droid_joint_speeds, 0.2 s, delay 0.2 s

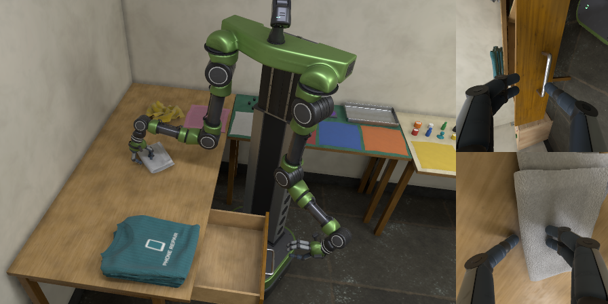R joints 61 1 99 18 -81 137, 278 -564 784, -24 8 -97, -92 30 25, 43, tips 0 -30 145, 12 30 146, -12 30 146. L joints 79 -12 86 20 -97 -140, 228 336 725, 48 -81 -34, -18 29 -94, 40, tips 0 29 146, 12 -28 146, -12 -28 146. Torso joints 629. Base. Camera 1186 646 2113, -61 -45 -65, -62 78 5

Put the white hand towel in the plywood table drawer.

[-0.01, 0.02, -0.01, -0.05, -0.07, 0.05, 0.98, 0.000, 0.060, -0.024, 0.000, -0.050, -0.018, 0.000, -0.053, -0.015, 0.00, 0.00, 0.00, 0.00, 0.00, 0.00, 0.68, 0.000, 0.000, 0.000, 0.000, 0.000, 0.000, 0.000, 0.000, 0.000, 0.000, 0.000, 0.000, 0.00]
